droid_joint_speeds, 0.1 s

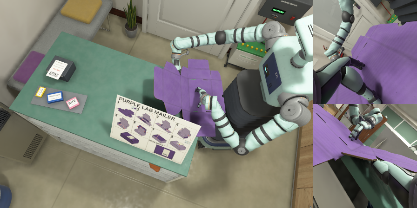R joints 47 29 -22 60 120 -89 -51, 555 -133 856, 3 33 -94, 7 94 33, 23, tips 46 87 63, 22 117 86, 3 129 86. L joints 38 30 -34 109 88 -90 -11, 426 38 892, 18 -3 -98, 1 100 -3, 81, tips 12 12 103, 18 -89 104, 3 -89 105. Torso joints 266. Base. Camera 784 575 2101, -8 -38 -92, -100 1 8

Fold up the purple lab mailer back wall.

[0.00, 0.00, 0.00, 0.00, 0.00, 0.00, 0.00, 0.73, 0.000, 0.000, 0.000, 0.000, 0.000, 0.000, 0.000, 0.000, 0.000, 0.00, 0.00, 0.00, 0.00, 0.00, 0.00, 0.00, 0.00, 0.007, -0.010, 0.001, 0.000, 0.000, 0.000, 0.000, 0.000, 0.000, 0.000, 0.000, 0.000, 0.00]
